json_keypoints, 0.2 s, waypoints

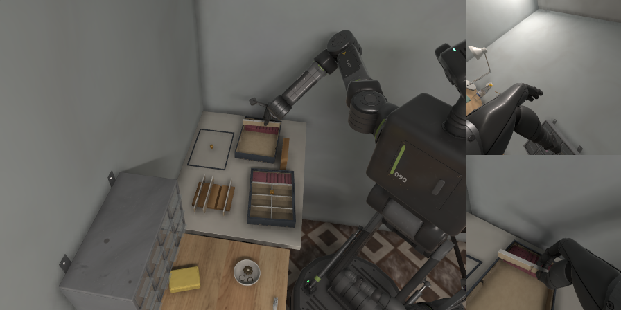R -21 -668 81, 7 -22 -97, -76 -65 9, 3, tips 15 37 124, 24 55 126, 6 55 125, -10 43 56, -22 41 51. L 509 96 480, 37 -92 15, -84 -40 -36, 96, tips 15 12 123, 21 -106 124, 4 -106 125, -13 -107 122, -28 -104 102. Camera 807 170 1075, -42 -55 -72, -79 61 0
{"right": {"points": [-29.7, -641.7, 198.0, -12.1, -660.0, 80.2, -29.8, -675.1, 82.2], "thumb": [14.6, 36.6, 124.2], "index": [23.7, 54.6, 125.7], "middle": [6.4, 55.4, 125.0], "ring": [-9.8, 43.2, 55.8], "little": [-21.9, 41.4, 50.5]}, "left": {"points": [464.9, 205.5, 461.5, 460.4, 72.3, 459.1, 558.1, 118.8, 500.9], "thumb": [15.0, 12.0, 123.1], "index": [21.1, -105.6, 124.2], "middle": [4.0, -106.2, 125.3], "ring": [-12.6, -106.9, 121.5], "little": [-28.1, -104.4, 102.2]}}

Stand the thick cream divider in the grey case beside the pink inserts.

{"right": {"points": [-33.2, -643.3, 186.6, -17.7, -663.5, 68.9, -33.1, -676.1, 70.7], "thumb": [16.0, 49.3, 120.1], "index": [21.8, 48.0, 122.5], "middle": [5.5, 50.4, 122.9], "ring": [-9.9, 43.4, 55.7], "little": [-21.1, 40.6, 51.2]}, "left": {"points": [465.0, 205.4, 461.5, 460.5, 72.2, 459.2, 558.3, 118.7, 500.8]}}
